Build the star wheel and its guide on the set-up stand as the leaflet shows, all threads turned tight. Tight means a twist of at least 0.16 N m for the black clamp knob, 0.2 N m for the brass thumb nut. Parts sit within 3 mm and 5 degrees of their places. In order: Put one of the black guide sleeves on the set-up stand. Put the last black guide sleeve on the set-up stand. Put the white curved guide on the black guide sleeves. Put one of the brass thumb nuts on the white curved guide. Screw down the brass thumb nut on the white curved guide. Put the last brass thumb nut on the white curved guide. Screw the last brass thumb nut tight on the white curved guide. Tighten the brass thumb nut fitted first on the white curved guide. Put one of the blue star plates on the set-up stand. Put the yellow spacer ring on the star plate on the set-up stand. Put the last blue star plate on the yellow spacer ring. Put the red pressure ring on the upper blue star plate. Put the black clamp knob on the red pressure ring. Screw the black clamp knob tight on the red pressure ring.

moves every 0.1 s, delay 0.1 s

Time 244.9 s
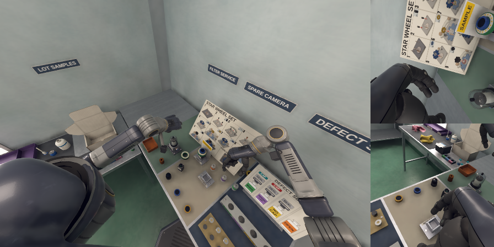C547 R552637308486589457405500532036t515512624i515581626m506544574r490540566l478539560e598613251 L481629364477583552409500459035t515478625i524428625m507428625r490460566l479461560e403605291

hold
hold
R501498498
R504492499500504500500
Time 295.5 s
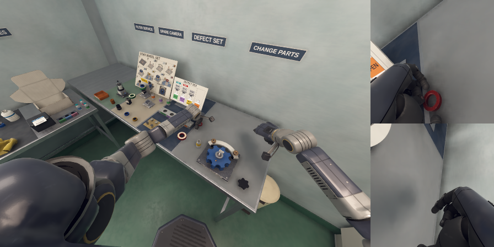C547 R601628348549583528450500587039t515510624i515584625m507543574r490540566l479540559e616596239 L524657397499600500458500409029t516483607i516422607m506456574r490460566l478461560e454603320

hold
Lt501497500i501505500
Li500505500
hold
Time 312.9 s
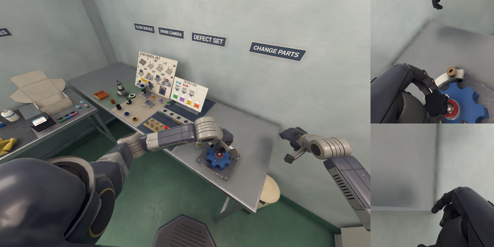C547 R629628338554583516471500596039t515510624i515584625m507543574r490540566l479540559e618595229 L542625330502600503418503442038t515480624i524427626m506427625r490458556l478458551e446603319

L499507499
L498509500
L498508500501501500500
L499505499501505500500
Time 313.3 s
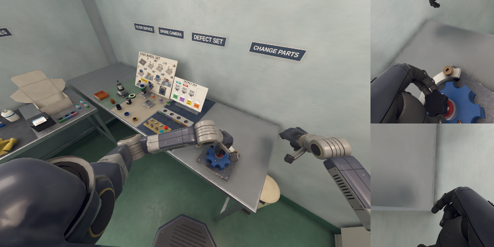C547 R629628339554583516471500596039t515510624i515584625m507543574r490540566l479540559e618595229 L542628329502600503418503442038t515480624i524427626m506427625r490458556l478458551e446605318

L499501499500511500500e493495502
L499500499500519500500
L499501499500527500500
L499501499500532500500
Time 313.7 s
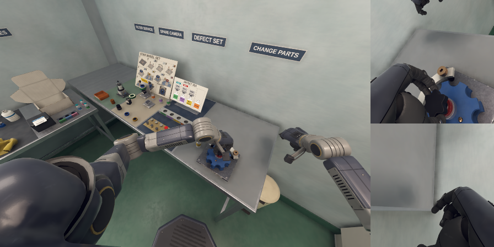C547 R629628339554583516471500596039t515510624i515584625m507543574r490540566l479540559e618596229 L542629329502600503408503461038t515480624i523427626m506427625r490458556l478458551e443604319

L499501499500534499500
L499501499500533499500
L499501499500530500500
L499501499500523500500
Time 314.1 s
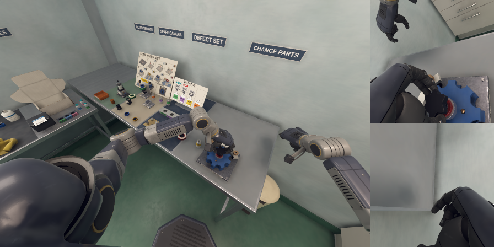C547 R629628339554583516471500596039t515510624i515584625m507543574r490540566l479540559e618596229 L542629329503600502400503509038t516480624i523427626m506427625r490458556l478458551e441600321

L499501499500516499500
L499500499500508499500e503496503
L499500499500503500500
hold
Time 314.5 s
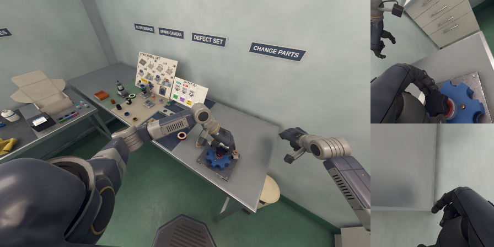C547 R629628339554583516471500596039t515510624i515584625m507543574r490540566l479540559e618596229 L542629329504600501404503528038t516480624i523427626m506427625r490458556l478458551e443597323

Lt500479495i499512497m500510497r500499500
L499501498t500484497i499509498m500507498
Lt500494499i500503499m500503499
Lt501501500i500499500m500499500r500501500
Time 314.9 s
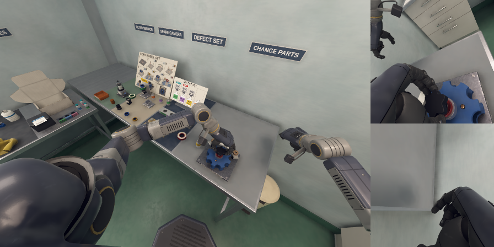C547 R629628338554583516471500596039t515510624i515584625m507543574r490540566l479540559e618596229 L542629329504600501404503528038t515480624i523427625m506427625r490457556l478458551e443597323

Lt501502500i500498500m500498500
Lt501503500i500496500m500497500
L499500499t500503500i500495500m500496500
Lt500509500i500491500m500491500r500501504l500502503
Lt500507500l501503505
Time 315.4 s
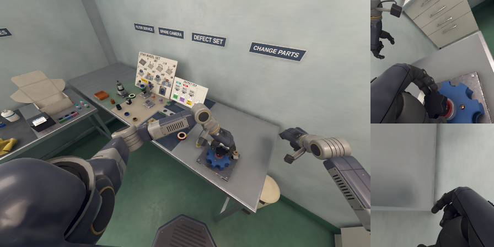C547 R629628338554583516471500596039t515510624i515584625m507543574r490540566l479540559e617596229 L542629329503600501404503528046t516484624i523423625m506424625r490458556l478458551e443597323

Lt500505500r500501507l500501503
Ll501502503
Lr500500504l501501503
Lr500500502
